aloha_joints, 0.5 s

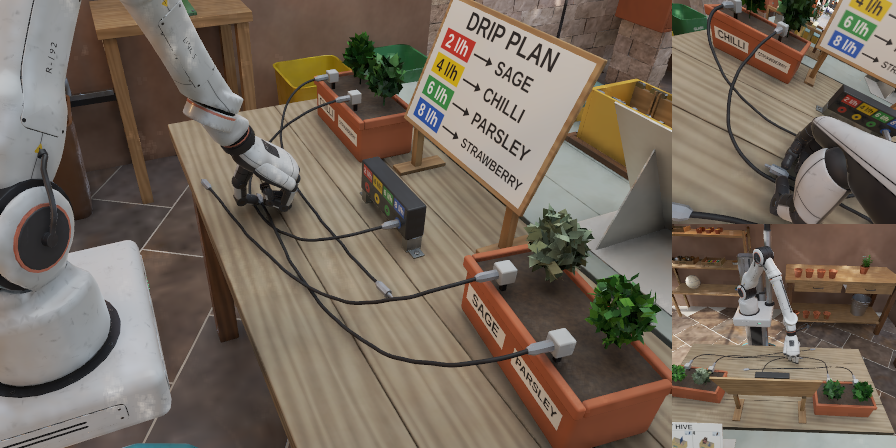R joints -48 30 121 -72 17 115, 438 398 1, -19 19 -96, 98 -3 -20, 3, tips 24 48 155, 26 83 157, 9 62 105, -14 57 94, -30 55 85. Torso joints 518. Base. Camera 210 -583 683, 30 75 -59, 93 -38 0
[-0.842, 0.520, 2.113, -1.263, 0.297, 2.006, 0.02, 0.024, 0.048, 0.155, 0.026, 0.083, 0.157, 0.009, 0.062, 0.105, -0.014, 0.057, 0.094, -0.030, 0.055, 0.085, 0.518, 0.000, 0.000, 0.000]

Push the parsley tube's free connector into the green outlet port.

[-0.842, 0.521, 2.113, -1.262, 0.296, 2.006, 0.00, 0.025, 0.058, 0.150, 0.028, 0.072, 0.152, 0.009, 0.061, 0.100, -0.014, 0.057, 0.090, -0.029, 0.055, 0.081, 0.518, 0.000, 0.000, 0.000]
